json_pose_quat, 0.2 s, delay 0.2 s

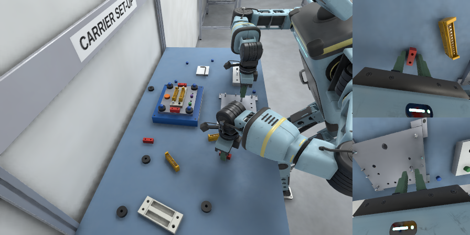R 379 83 63, 0 0 -100, 0 -100 0, 20. L 451 398 17, 0 0 -100, -36 -93 0, 30. Base. Camera 503 846 670, 19 -68 -71, -98 -18 -9
{"right": {"position": [0.379, 0.083, 0.063], "rotation": [0.001, -1.000, 0.001, 0.000], "gripper": 0.020}, "left": {"position": [0.451, 0.398, 0.017], "rotation": [0.000, -0.983, 0.184, 0.000], "gripper": 0.030}, "base": [0.000, 0.000, 0.000]}

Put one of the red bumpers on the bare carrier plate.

{"left": {"gripper": 0.000}}
